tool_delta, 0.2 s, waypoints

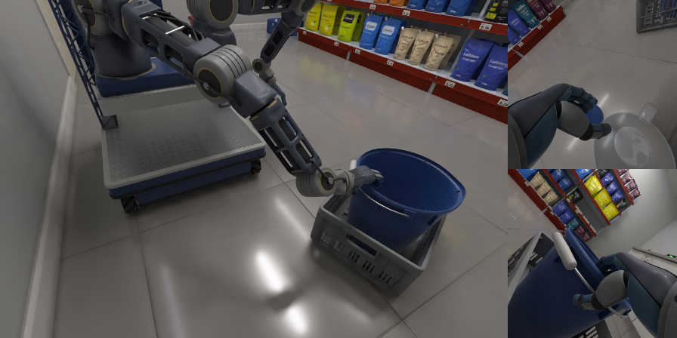R 333 487 510, 53 82 22, 76 -57 31, 45, tips 12 10 104, 18 68 105, 3 68 105, -11 69 102. L 127 548 1118, -14 94 -32, -97 -19 -14, 40, tips 13 -13 104, 18 -66 105, 4 -66 105, -10 -66 102. Camera 735, 2 65 76, 100 -3 0

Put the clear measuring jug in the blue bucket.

R500505486t500500500i500500500m500500500r500500500 L494497517500500500493t500496500i500505500m500505500r500504500
